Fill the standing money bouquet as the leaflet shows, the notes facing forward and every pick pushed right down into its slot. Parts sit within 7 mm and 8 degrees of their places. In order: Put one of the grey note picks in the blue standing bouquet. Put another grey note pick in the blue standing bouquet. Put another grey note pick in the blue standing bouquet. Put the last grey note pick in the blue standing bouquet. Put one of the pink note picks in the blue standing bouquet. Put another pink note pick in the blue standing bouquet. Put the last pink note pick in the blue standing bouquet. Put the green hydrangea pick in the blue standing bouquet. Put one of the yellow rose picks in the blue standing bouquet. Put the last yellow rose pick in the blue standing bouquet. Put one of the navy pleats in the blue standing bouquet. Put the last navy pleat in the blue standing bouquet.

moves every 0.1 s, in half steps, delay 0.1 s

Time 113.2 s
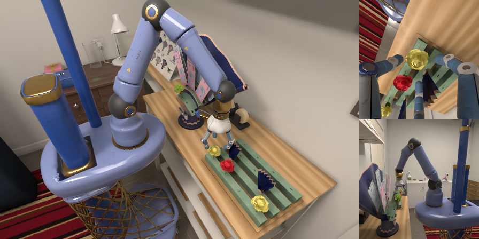C541 R534652389500600500589500545066t500459647i536520647m464521647e475537421

R497538495t500512500i490494500m511494500
R497526497t500504499i495497499m505497499
R497512497t500501500i498499500m502499500
Rt500503499i497498499m503498499
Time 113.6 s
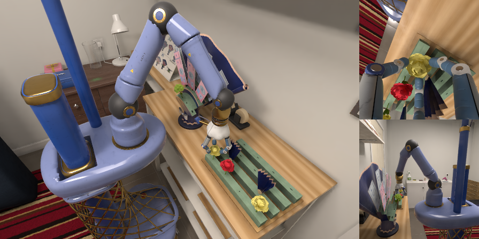C541 R534659388500600500590500544044t500469646i526515647m474515647e480540422

Rt500508498i492495497m508495497
Rt500511497i487492495m513492495
R497498497t500512496i486492494m514492494
R497488497
R496478499
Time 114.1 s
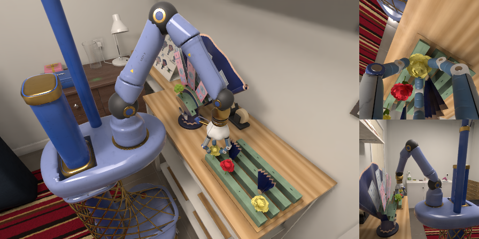C541 R534659388500600500590500544040t500471646i524514646m476514646e480540421

R496468499m513492495
R497460497
R497458497
R499462498
